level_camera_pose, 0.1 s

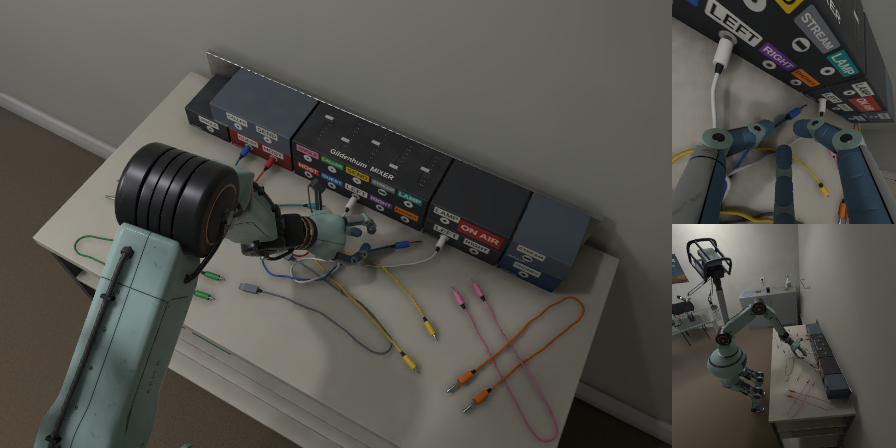R 68 982 563, 71 63 32, 65 -40 -65, 24, tips 0 -20 147, 17 10 147, -17 10 147. Base. Camera 1046, 1 86 52, 100 -2 0
R517745391571563532565460435024t500500500i500500500m500500500 B500500500

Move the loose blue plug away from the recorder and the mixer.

R520745392578559521552459426024
